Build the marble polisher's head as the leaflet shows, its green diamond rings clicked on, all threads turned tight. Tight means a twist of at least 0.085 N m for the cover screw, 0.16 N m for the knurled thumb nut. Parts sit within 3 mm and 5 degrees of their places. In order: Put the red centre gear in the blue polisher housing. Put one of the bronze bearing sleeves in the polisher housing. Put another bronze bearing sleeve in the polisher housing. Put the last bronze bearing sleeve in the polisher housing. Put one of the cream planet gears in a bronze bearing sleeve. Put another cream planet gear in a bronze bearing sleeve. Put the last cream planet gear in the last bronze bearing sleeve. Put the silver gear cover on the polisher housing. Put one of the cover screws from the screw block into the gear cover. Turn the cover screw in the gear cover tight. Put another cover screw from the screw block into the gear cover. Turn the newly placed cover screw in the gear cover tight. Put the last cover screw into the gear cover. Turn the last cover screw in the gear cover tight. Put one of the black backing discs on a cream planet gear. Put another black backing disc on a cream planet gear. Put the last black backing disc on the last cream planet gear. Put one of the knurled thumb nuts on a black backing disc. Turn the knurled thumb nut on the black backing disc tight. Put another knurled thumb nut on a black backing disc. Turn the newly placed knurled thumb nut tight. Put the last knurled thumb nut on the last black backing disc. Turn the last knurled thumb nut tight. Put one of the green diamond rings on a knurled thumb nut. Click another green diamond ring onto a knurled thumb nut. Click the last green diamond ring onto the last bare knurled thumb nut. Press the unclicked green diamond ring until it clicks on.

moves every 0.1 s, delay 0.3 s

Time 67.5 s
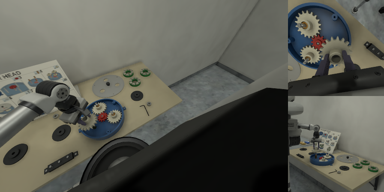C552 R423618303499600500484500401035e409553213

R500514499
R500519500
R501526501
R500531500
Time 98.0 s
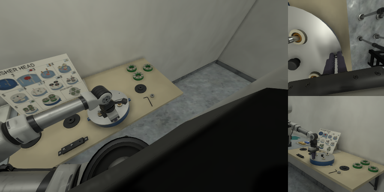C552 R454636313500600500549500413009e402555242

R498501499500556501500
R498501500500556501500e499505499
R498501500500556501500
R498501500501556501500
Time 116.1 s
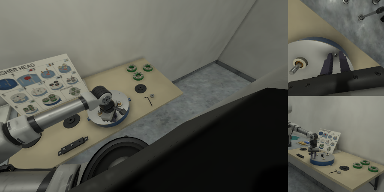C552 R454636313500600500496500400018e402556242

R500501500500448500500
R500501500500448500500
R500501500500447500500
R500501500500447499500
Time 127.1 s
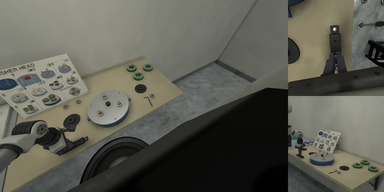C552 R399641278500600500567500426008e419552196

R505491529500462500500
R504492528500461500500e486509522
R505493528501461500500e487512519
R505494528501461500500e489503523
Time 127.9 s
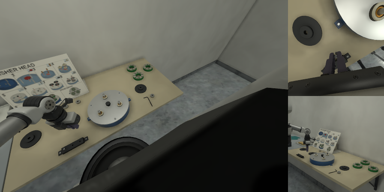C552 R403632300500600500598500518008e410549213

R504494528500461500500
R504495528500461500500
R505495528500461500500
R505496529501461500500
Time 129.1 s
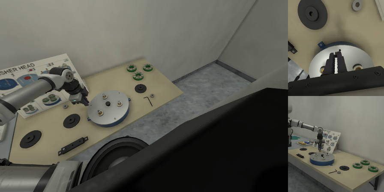C552 R409627335501600500478500597008e404548246

hold
hold
hold
R501502501
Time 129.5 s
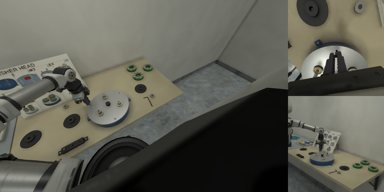C552 R409628337501600500469500595008e403549248

R501504501
R501506501
R500507500
R500508500
R500508500
R500507500
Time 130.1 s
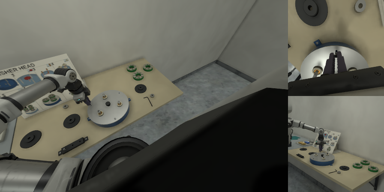C552 R410630337500600500469500595008e403550249

R500506500
hold
hold
hold
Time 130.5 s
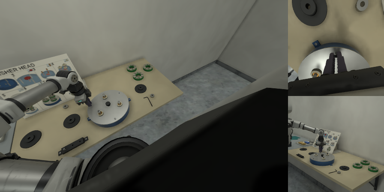C552 R409633337501600500469500595008e403551249

R500504500
R500507500500503500500
R500505500500522500500
R500502500500544500500
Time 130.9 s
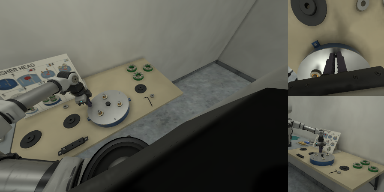C552 R409634337500600500469500595008e403552250

R500502500500554500500
R500502500500556500500
R500502499500557500500
R500502499500557500500
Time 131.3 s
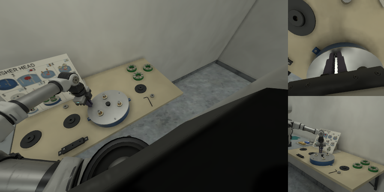C552 R409635337500600500511500599008e402554250

R500502499500557500500
R500502499500557500500
R500502499500557500500
R500502499500556500500
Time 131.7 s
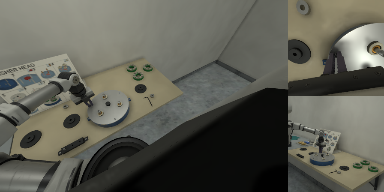C552 R409635337500600500580500560008e401557249

R500502500500556500500
R500502500500557500500
R500502500500557500500e499509499
R500502500500557500500
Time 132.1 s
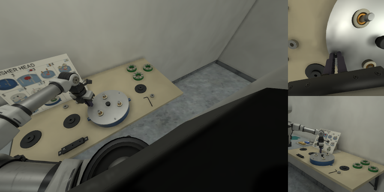C552 R409635337500600500598500482008e401560249

R500502500500557500500
R500502500500557500500
R500502500500556500500
R500502500500556500500
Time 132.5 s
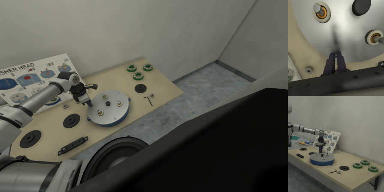C552 R410635337500600500553500415008e401562248

R500502500500557500500
R500502500500557500500
R500502500500557500500
R500502500500557500500
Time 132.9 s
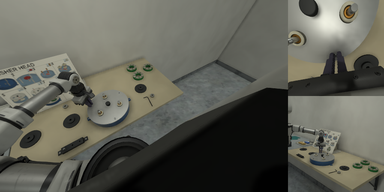C552 R409635337500600500474500403008e400564248

R500502500500557500500
R500502500500553500500
R500502500500534500500
hold
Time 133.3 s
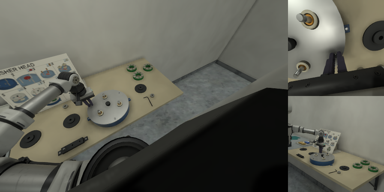C552 R409635337500600500411500454008e400565247

hold
hold
R500502500500500500510
hold
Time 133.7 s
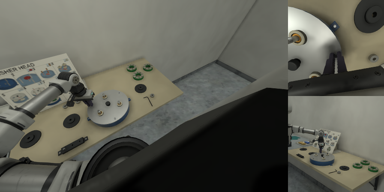C552 R409635337500600500400500492008e400566247

hold
hold
hold
hold
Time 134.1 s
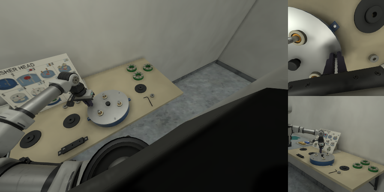C552 R409635337500600500400500492008e400566247

R500500500500488500500
R500499500500466500500
R500499500500450500500e500499501
R500499500500445500500
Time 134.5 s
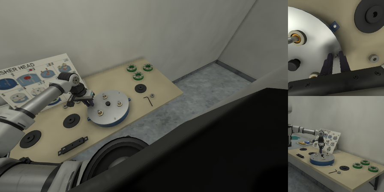C552 R410635337500600500400500491018e400566247

R500500500500444500500
R500500500500444500500
R500500500500444500500
R500500500500444500500
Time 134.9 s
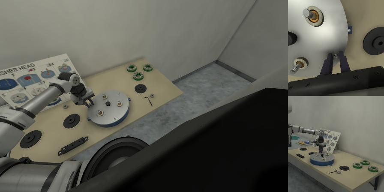C552 R410636337500600500431500428018e400566247

R500500500500444500500
R500500500500444500500
R500500500500444500500
R500500500500444500500
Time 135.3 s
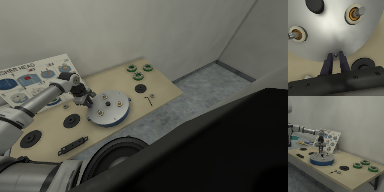C552 R410636337499600500506500400018e400564248

R500500500500444500500
R500500500501444500500
R500500500500444500500e500499499
R500500499500444500500
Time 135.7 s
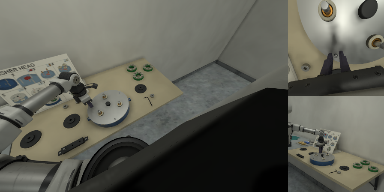C552 R410636337500600499577500437018e401562248

R500500500500444500500
R500500500500444500500
R500500500500444500500
R500500500500444500500
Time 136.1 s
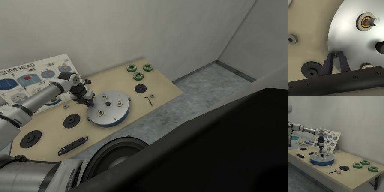C552 R410636337500600500599500514018e401561248

R500500500500445500500
R500500500500445500500
R500500500500444500500
R500500500500444500500
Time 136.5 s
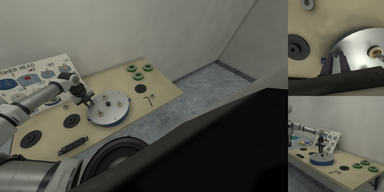C552 R410636337500600500557500582018e401557249

R500500500500444500500
R500500500500444500500
R500500500500444500500
R500500500500444500500
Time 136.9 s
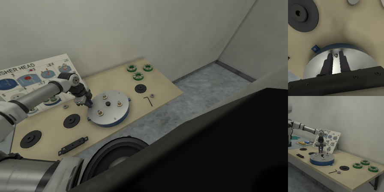C552 R409636337500600500479500598018e402553250

R500500500500456500500
R500500500500478500500
R500500500
hold
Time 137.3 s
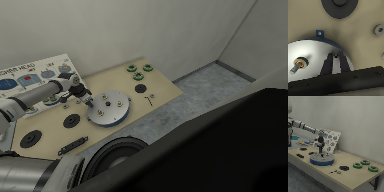C552 R409636337500600501415499553018e404549251

R500500500500500500482
hold
hold
hold
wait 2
